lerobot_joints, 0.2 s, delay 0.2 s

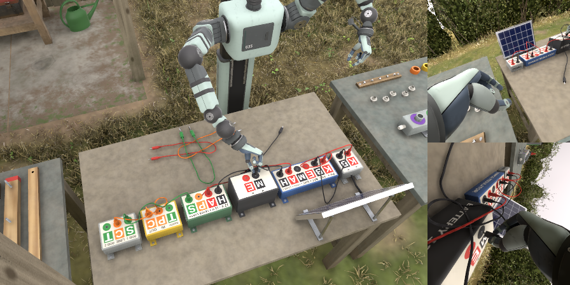R joints 116 31 22 78 -18 -10 -117, 682 -211 144, 71 -8 -70, 14 99 3, 1, tips 14 31 104, 14 51 106, 6 38 53, -9 36 47. L joints 160 17 -73 126 -70 -22 -21, 346 373 254, 6 -54 -84, -99 -12 0, 14, tips 13 -21 104, 13 -58 105, 5 -37 62, -8 -34 56. Torso joints 713. Base. Camera 1259 -561 1238, -56 17 -81, 30 95 0
{"right_j1.pos": 116.5, "right_j2.pos": 30.7, "right_j3.pos": 21.7, "right_j4.pos": 78.1, "right_j5.pos": -17.6, "right_j6.pos": -10.0, "right_j7.pos": -116.6, "right_grip.pos": 1, "right_thumb_x.pos": 13.6, "right_thumb_y.pos": 30.5, "right_thumb_z.pos": 104.3, "right_index_x.pos": 13.5, "right_index_y.pos": 50.5, "right_index_z.pos": 105.7, "right_middle_x.pos": 5.6, "right_middle_y.pos": 37.9, "right_middle_z.pos": 52.6, "right_ring_x.pos": -9.1, "right_ring_y.pos": 36.0, "right_ring_z.pos": 47.0, "left_j1.pos": 159.8, "left_j2.pos": 16.9, "left_j3.pos": -72.8, "left_j4.pos": 126.2, "left_j5.pos": -70.3, "left_j6.pos": -22.3, "left_j7.pos": -20.8, "left_grip.pos": 18, "left_thumb_x.pos": 12.6, "left_thumb_y.pos": -20.7, "left_thumb_z.pos": 104.4, "left_index_x.pos": 12.7, "left_index_y.pos": -58.2, "left_index_z.pos": 105.1, "left_middle_x.pos": 5.3, "left_middle_y.pos": -36.8, "left_middle_z.pos": 62.4, "left_ring_x.pos": -8.4, "left_ring_y.pos": -33.6, "left_ring_z.pos": 55.6, "t1.pos": 713.5, "forward.pos": 0.0, "left.pos": 0.0, "turn_left.pos": 0.0}

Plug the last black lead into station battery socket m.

{"right_j1.pos": 116.3, "right_j2.pos": 30.2, "right_j3.pos": 21.8, "right_j4.pos": 77.2, "right_j5.pos": -16.9, "right_j6.pos": -11.4, "right_j7.pos": -115.5, "right_grip.pos": 0, "right_thumb_x.pos": 15.5, "right_thumb_y.pos": 42.0, "right_thumb_z.pos": 100.3, "right_index_x.pos": 15.1, "right_index_y.pos": 39.4, "right_index_z.pos": 101.8, "right_middle_x.pos": 5.6, "right_middle_y.pos": 37.9, "right_middle_z.pos": 52.5, "right_ring_x.pos": -9.1, "right_ring_y.pos": 36.0, "right_ring_z.pos": 47.0, "left_j1.pos": 159.8, "left_j2.pos": 16.9, "left_j3.pos": -72.8, "left_j4.pos": 126.1, "left_j5.pos": -70.2, "left_j6.pos": -22.2, "left_j7.pos": -20.7, "left_grip.pos": 18, "left_thumb_x.pos": 13.0, "left_thumb_y.pos": -20.4, "left_thumb_z.pos": 104.4, "left_index_x.pos": 12.6, "left_index_y.pos": -57.9, "left_index_z.pos": 105.0, "left_middle_x.pos": 5.3, "left_middle_y.pos": -36.8, "left_middle_z.pos": 62.2, "left_ring_x.pos": -8.4, "left_ring_y.pos": -33.6, "left_ring_z.pos": 55.4, "t1.pos": 713.5, "forward.pos": 0.0, "left.pos": -0.2, "turn_left.pos": 0.0}
